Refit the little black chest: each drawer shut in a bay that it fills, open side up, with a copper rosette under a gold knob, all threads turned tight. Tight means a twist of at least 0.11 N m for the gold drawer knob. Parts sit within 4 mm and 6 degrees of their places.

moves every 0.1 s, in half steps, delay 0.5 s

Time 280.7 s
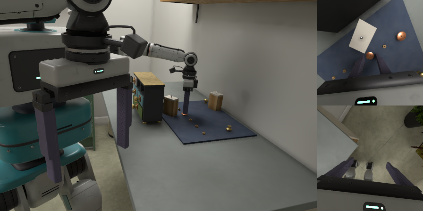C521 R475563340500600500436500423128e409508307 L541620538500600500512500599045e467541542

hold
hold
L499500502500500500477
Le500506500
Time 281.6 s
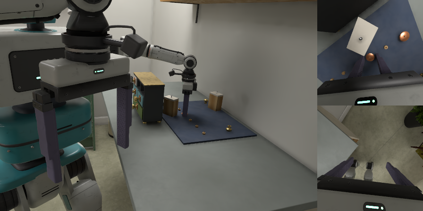C521 R475563340500600500436500423128e409508307 L541622538500600499512501599045e466542542

L500478500
L500456500
L500426500
L496402501500496500500e493488502
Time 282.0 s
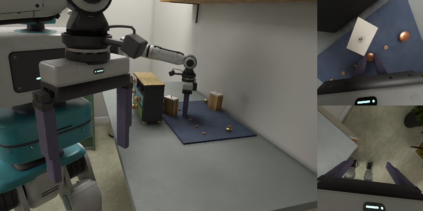C521 R475563340500600500436500423128e409508308 L541622538500600500512500599030e466542542

L475398500499478502500e480490504
L453408502499456502500
L430444503501436503500
L419482504501426503500
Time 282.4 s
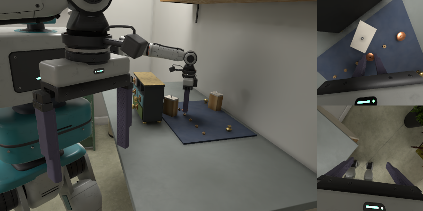C521 R475563340500600500436500423128e409508308 L541609538501600500512500599030e465540542

L440506504499444502500
L468518502497470501500
L487516500497488501500e485514500
L494508498500494500500
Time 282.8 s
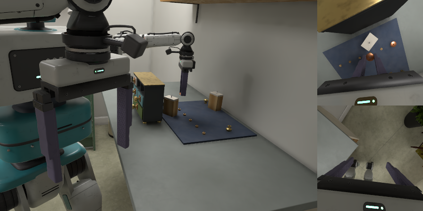C521 R475563340500600500436500423128e409508307 L529593539500600501474499597030e457537543

hold
hold
hold
hold
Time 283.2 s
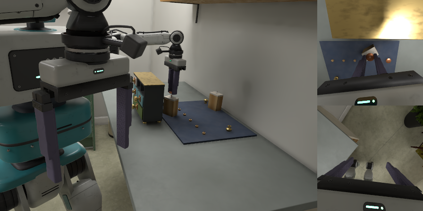C521 R475563340500600500436500423128e409508307 L522596539500600500454500589030e448538543

hold
L499502502
L499506502
L502508501
L502510501
L500512500
L500510500
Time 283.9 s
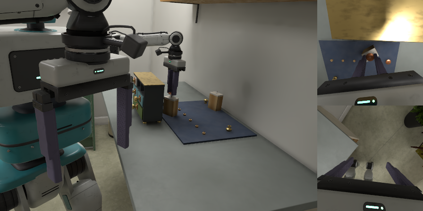C521 R475563340500600500436500423128e409508307 L522596539500600500453500588030e448539543

L500510500
L500512500
L500508500
hold
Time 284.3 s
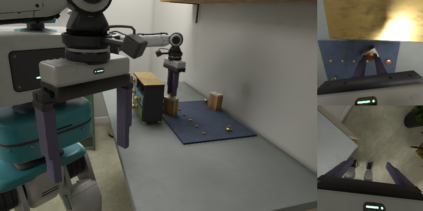C521 R475563340500600500436500423128e409508307 L522598539500600500453500588030e447539543

L500500500
hold
hold
L500500500500500500513
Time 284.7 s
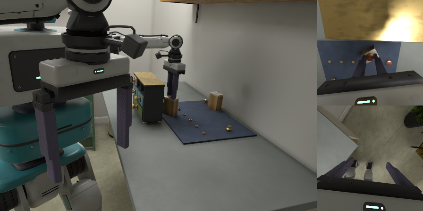C521 R475563340500600500436500423128e409508307 L522601539500600500453500588030e447540543

hold
hold
hold
hold
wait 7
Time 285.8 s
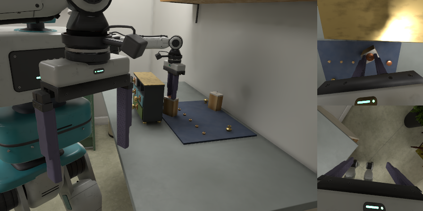C521 R475563340500600500436500423128e409508307 L522601539500600500453500588043e447540543

L500478500
L505458497502506501496
L528456484510528501500
L555468467518552502500
L575492455526570504500e587482498
L587512450529580507500e604488491
L592520448531584514500e617492481
